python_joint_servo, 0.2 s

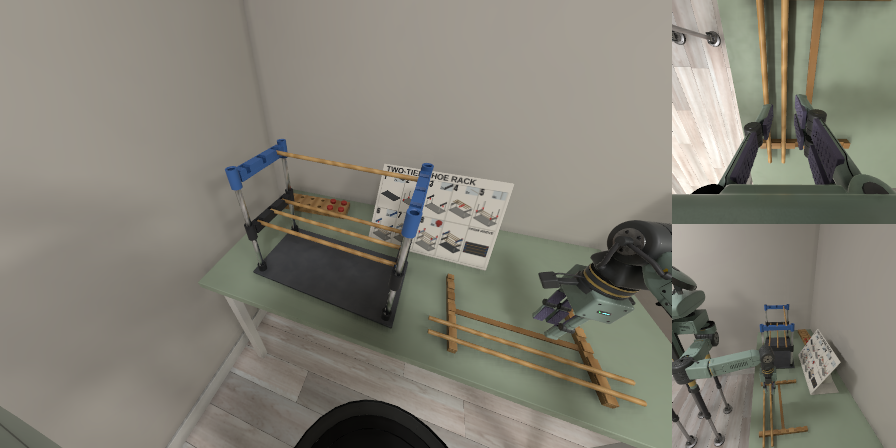R joints 90 98 -84 99 -81 94 -81, 621 -331 144, 1 1 -100, 100 0 1, 28. Torso joints 606. Base. Camera 236 29 625, 72 26 -64, 34 -94 0
arm.servo_j([1.574, 1.705, -1.468, 1.723, -1.415, 1.644, -1.408])
arm.gripper.move(0.028)
torso.move(0.606)
base.move(0.000, 0.000, 0.000)

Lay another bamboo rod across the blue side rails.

arm.servo_j([1.574, 1.691, -1.489, 1.732, -1.436, 1.627, -1.411])
